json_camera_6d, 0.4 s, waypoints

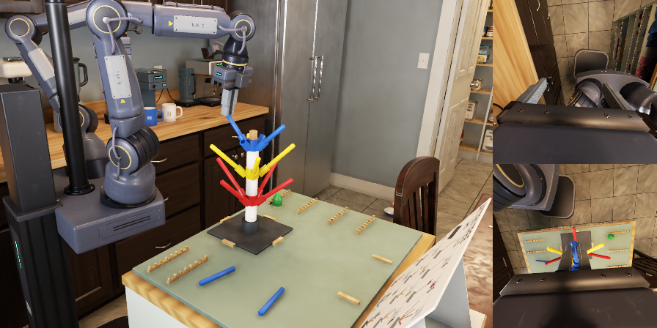R -51 -148 1088, -16 89 44, 63 -25 74, 11. L -464 -344 1462, -2 94 33, 67 26 -70, 110. Base. Camera 580, 2 -94 -33
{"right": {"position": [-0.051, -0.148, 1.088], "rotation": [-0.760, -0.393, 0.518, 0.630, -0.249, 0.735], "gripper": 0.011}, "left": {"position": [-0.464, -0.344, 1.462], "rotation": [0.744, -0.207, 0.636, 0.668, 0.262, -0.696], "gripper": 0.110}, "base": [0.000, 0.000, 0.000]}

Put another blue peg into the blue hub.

{"right": {"position": [-0.041, -0.131, 1.084], "rotation": [-0.761, -0.386, 0.522, 0.631, -0.250, 0.734], "gripper": 0.000}, "left": {"position": [-0.464, -0.344, 1.462], "rotation": [0.744, -0.207, 0.635, 0.668, 0.262, -0.696], "gripper": 0.110}, "base": [0.000, 0.000, 0.000]}
